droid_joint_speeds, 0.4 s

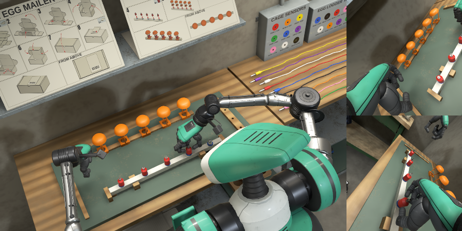R joints 116 38 -90 105 108 -57 -17, 502 17 71, 0 1 -100, 16 99 1, 16, tips 17 26 107, 17 69 108, 6 43 75, -10 40 66, -21 39 60. L joints 153 83 -110 99 104 -76 -8, 534 389 181, 0 1 -100, -90 44 0, 17, tips 17 -25 106, 17 -70 108, 6 -44 74, -10 -40 66, -21 -39 59. Torso joints 111. Base. Camera -423 447 1306, 65 -27 -71, -46 -88 -9

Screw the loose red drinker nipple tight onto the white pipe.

[-0.26, -0.69, 0.32, -1.08, 0.63, -1.33, -2.27, 0.83, 0.000, 0.000, 0.000, 0.000, 0.000, 0.000, 0.000, 0.000, 0.000, 0.000, 0.000, 0.000, 0.000, 0.000, 0.000, 0.00, 0.00, 0.00, 0.01, 0.00, 0.00, 0.00, 0.82, 0.000, 0.000, 0.000, 0.000, 0.000, 0.000, 0.000, 0.000, 0.000, 0.000, 0.000, 0.000, 0.000, 0.000, 0.000, 0.001, 0.000, 0.000, 0.000]
